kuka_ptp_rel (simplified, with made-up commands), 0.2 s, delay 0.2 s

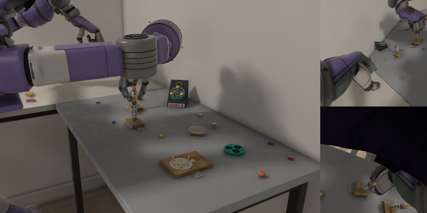R joints 127 19 -89 72 128 -102 -102, 485 -31 900, 0 0 -100, -94 35 0, 16, tips 15 31 124, 23 62 126, 6 63 125, -10 41 66. L joints 121 87 -60 120 96 -77 12, 450 320 1001, 0 0 -100, -92 39 0, 36, tips 15 -21 125, 24 -72 125, 6 -72 125, -10 -40 66. Torso joints 300. Base. Camera 98 -922 1214, 45 83 -34, 88 -47 0

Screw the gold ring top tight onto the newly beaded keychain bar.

R: PTP_REL {A1 -0.23, A2 0.54, A3 0.15, A4 0.49, A5 0.13, A6 0.96, A7 1.29}
R: GRIP(10.8)
R: SET_thumb({thumb_x -0.1, thumb_y 3.1, thumb_z 0.0})
R: SET_index({index_x 0.0, index_y -5.0, index_z 0.0})
R: SET_middle({middle_x 0.0, middle_y -3.5, middle_z 0.0})
L: GRIP(36.6)
